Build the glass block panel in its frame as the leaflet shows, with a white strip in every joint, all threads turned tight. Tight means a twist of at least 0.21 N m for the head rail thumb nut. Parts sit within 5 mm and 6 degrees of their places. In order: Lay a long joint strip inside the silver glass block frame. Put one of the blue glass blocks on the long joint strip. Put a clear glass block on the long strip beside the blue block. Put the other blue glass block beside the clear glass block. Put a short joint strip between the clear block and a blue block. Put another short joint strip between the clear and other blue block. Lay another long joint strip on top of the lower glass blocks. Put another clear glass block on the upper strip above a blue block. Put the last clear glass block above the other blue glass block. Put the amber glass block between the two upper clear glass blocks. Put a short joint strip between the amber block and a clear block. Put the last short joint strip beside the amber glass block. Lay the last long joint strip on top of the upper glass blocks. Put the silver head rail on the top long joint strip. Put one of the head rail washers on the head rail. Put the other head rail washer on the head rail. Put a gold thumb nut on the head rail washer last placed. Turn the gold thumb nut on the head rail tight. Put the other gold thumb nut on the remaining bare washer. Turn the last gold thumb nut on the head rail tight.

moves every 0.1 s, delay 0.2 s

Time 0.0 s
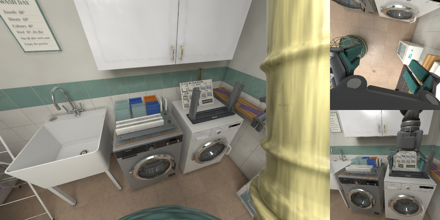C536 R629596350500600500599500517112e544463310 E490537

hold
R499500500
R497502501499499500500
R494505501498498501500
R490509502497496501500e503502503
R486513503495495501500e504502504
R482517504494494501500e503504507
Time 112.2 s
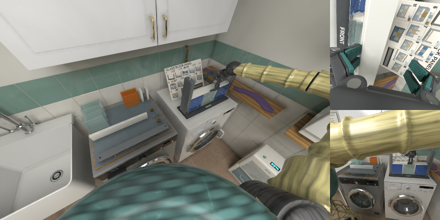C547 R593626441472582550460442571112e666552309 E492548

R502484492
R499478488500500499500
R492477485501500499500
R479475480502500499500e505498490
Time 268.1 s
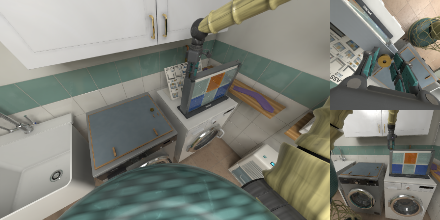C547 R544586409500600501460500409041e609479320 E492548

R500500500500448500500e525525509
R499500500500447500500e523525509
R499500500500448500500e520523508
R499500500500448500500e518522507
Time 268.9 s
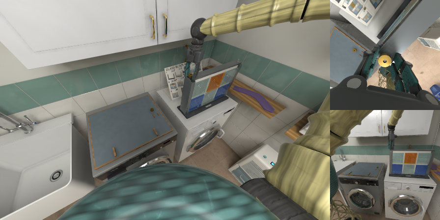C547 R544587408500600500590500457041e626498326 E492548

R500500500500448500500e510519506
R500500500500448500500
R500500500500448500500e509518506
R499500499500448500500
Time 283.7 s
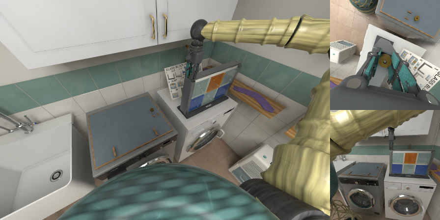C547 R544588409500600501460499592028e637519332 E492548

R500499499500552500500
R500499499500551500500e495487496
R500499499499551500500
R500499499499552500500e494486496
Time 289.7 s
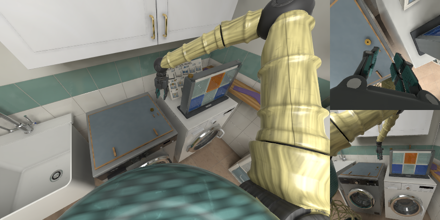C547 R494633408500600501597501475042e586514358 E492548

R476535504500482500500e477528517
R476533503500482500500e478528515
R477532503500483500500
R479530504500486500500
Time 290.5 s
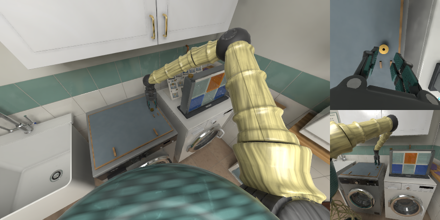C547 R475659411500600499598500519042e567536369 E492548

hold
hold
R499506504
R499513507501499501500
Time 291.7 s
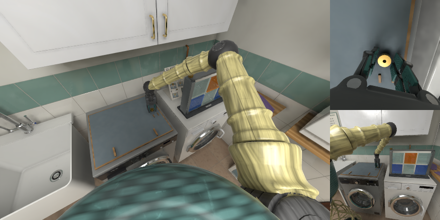C547 R474672413500600500598500520042e564545372 E492548

hold
hold
hold
hold
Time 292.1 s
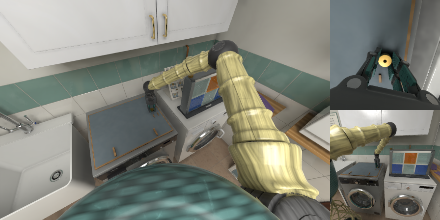C547 R474672413500600500598500520029e564545372 E492548

hold
R501490500
R502479500501498500500
R507467500502494501500e516480494
R514459500502490501500e527478492
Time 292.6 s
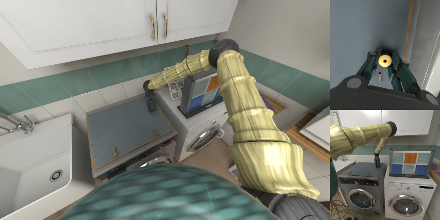C547 R475669413500600500598500521029e564544371 E492548

R521456501503486502500e534475489
R525456503504483502500e537475487
R526456503504482502500e540477485
R526455502505483502500e541479483
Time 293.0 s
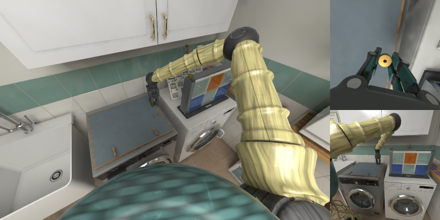C547 R483649414496600506591501541029e579531366 E492548

R527455503506484502500e541480481
R528454504506484501500e540481480
R528453505506483500500e538482479
R527454506506483499500e535485479
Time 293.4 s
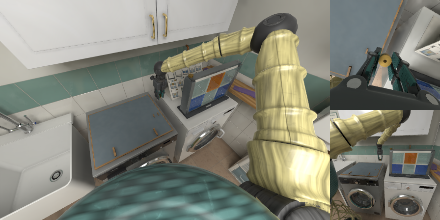C547 R495629415491599513578499563029e597521357 E492548

R527456508505483498500e529488481
R527459509504483496500e527490482
R527463511504483495500e523493484
R528466512504482495500e521494485
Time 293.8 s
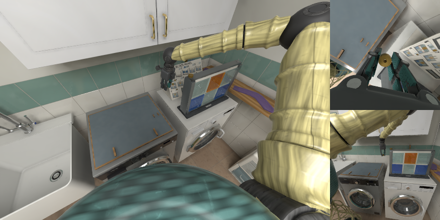C547 R507610418490598518559491580029e611516348 E492548

R530470514502482495500e520498487
R533473516501483495500e519501489
R536477520501482495500e519505491
R540481522501482496500e519506491
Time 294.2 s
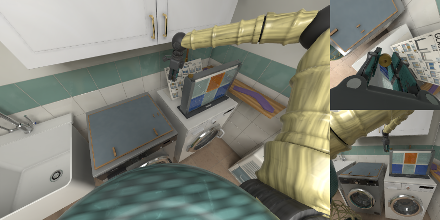C547 R521596424492598519535485593029e620515342 E492548

R543485523500482496500e519509492
R546487523499482496500e517511494
R548489522498482496500e515511494
R549491520498482496500e513510495
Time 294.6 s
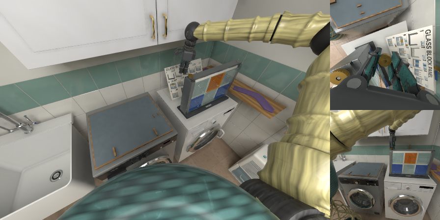C547 R540589434492598517507484598029e628519339 E492548

R550491517497482495500e512509495
R550491515497482495500e510507496
R551491513497483495500e509507496
R551491512497483495500e508506496
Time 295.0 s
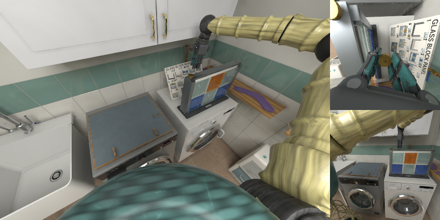C547 R562585442494599510479489597029e634523336 E492548

R552492512497483496500e508506496
R551492512498484497500e508506496
R552493512499484497500e507505496
R552493512499484498500e506506497
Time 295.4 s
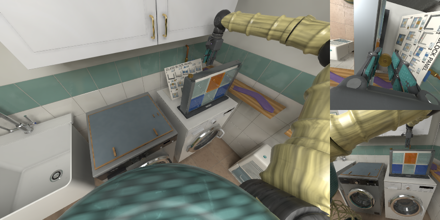C547 R585582447497600505455494589029e638527334 E492548

R552493512499484498500e505507498
R551494511500483498500e504507500
R551494512500482498500e502506501
R550495512499482498500e498506504
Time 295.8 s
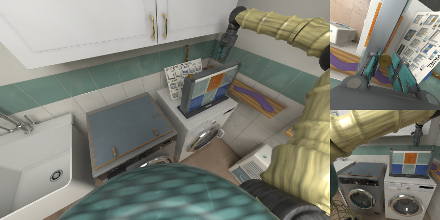C547 R609579452498600503434497575029e640529334 E492548

R549496512499482498500e495506507
R549497513499483499500e492508509
R546499512500487499500
R539502511500492498500
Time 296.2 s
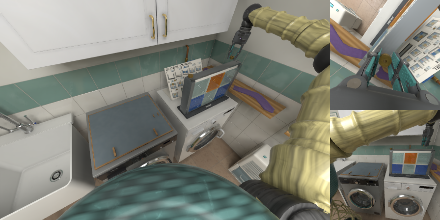C547 R631578457498600500416498555029e638533337 E492548

R529502508500496498500
R518501506500498499500
R508500503
hold
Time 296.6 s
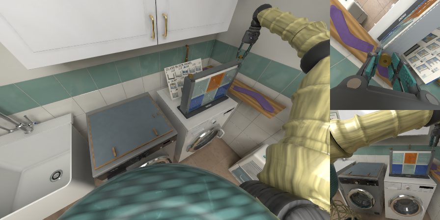C547 R645579461499600500412499547029e634535341 E492548

hold
hold
hold
hold
R497498499
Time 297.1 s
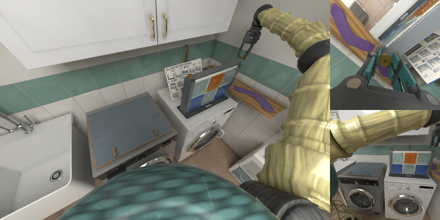C547 R646579461499600500412499547029e633535342 E492548

hold
hold
hold
R499499501
R499500503
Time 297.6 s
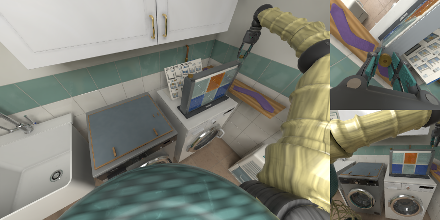C547 R645579461499600500412499547029e634535342 E492548

R499501504
R499502505
R499501504
R499501504501499499500
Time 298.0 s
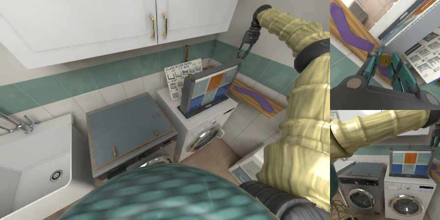C547 R646580463499600500412499548029e631536344 E492548

R500501504
R500501504500500500500
R499502504
R498503501
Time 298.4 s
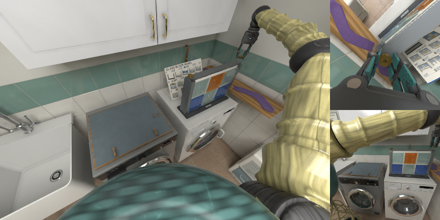C547 R646581465499600500412499547029e629537346 E492548

R498503498
R500503497
R499503499
R499504500
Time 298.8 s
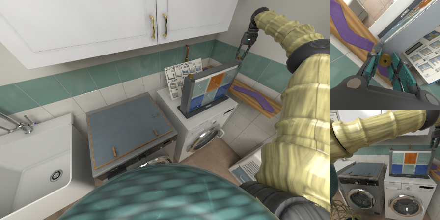C547 R646583465500600500412500547029e629537346 E492548

R499506500
R499504500
R499502499
hold
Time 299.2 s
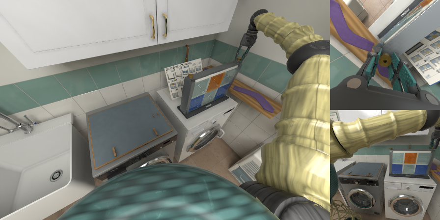C547 R646585465499600500412500547029e629538346 E492548

hold
R499501499500521500500e502502500
R499501499500542500500
R499501499500550500500
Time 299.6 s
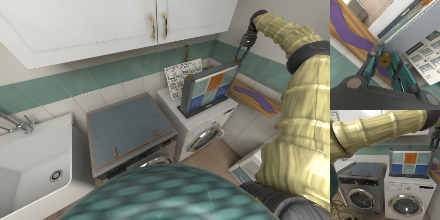C547 R646585465500600500418499557029e630539346 E492548

R499501499500551500500
R499501499500551500500e501501500
R499501499500550500500
R499501499500551500500
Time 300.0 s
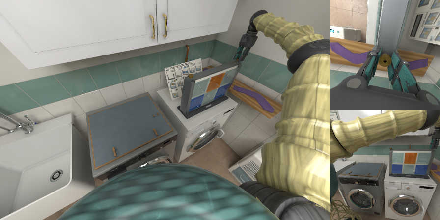C547 R646585465500600500479499598029e629538346 E492548

R499501499500551500500
R499501499500550500500
R499501499500551500500e501500499
R499501499500551500500
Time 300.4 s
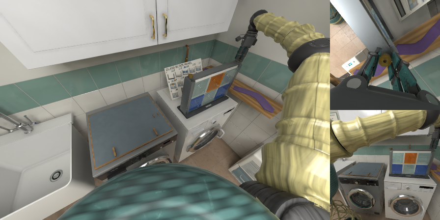C547 R646585465500600501552500585029e629536346 E492548

R499501499500551500500
R499501499500551500500
R499501499500551500500
R499502499500550500500e500499501
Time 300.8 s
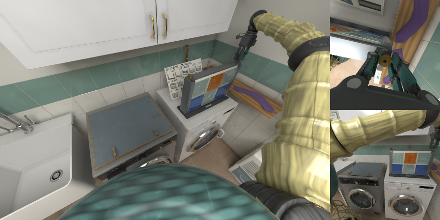C547 R646585465500600501597500525029e628535346 E492548

R499502499500550501500
R499502499500551501500
R499502499500551500500e500499500
R499502499499551500500
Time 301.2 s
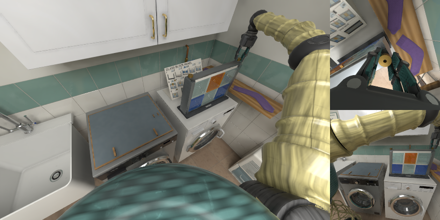C547 R646585465500600501588501452029e627534346 E492548

R499502499500551501500
R499502499500551500500
R499502499500551500500e500499500
R499502499500551501500
